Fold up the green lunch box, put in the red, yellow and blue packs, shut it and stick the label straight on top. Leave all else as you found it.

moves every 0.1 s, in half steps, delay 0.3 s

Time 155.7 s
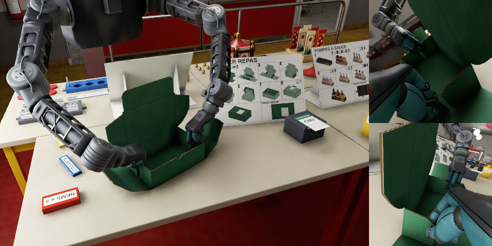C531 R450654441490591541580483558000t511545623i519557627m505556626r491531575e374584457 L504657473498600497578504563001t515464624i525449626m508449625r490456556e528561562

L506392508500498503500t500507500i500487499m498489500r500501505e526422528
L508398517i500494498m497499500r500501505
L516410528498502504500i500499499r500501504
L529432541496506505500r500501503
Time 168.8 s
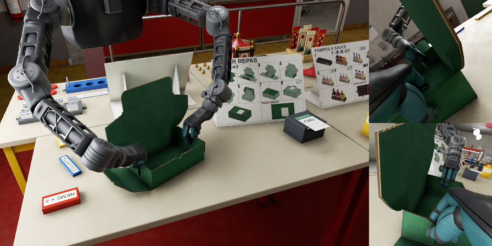C531 R451654441490591541580483558000t511545623i519557627m505557626r491531575e375584457 L500656477485598486575520563004t517464623i523445624m506445623r489456556e532564570

L501534502t501481493i499507497m500505497
L501538502t500485495i499505498m500504498
Lt500487496i499503499m500502499
Lt499489497i499502499m500501500
Lt499490497
Lt499491498i500501500
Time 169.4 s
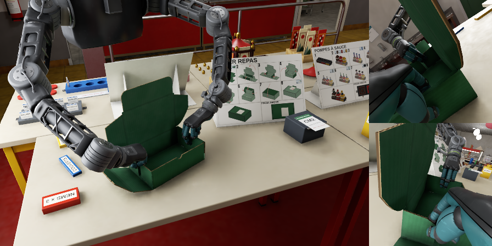C531 R451654441490591541580483558000t510545623i519557627m505557626r491531575e375584457 L500656477485598485576521562004t517464623i523445624m506445623r489456556e532565570

Lt499491498m499500500
Lt499492498m500499500
hold
hold
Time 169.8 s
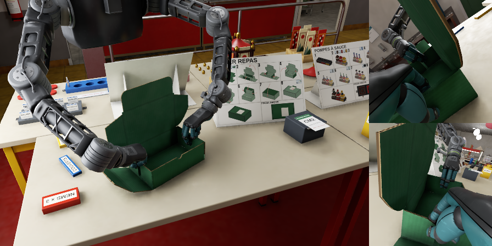C531 R451654441490591541580483558000t510545623i519557627m505557626r491531575e375584457 L500657476486598484576521562006t517466624i523444624m506445623r489456555e532565570

Li500500499
Lt499492498
L502520503505498504500t499495499i500497501m500498501r500501502
L502504503501500502500t498502500i501492502m500492502r501502505
L501500502501502502500t498508501i501488502m500488502r501502506
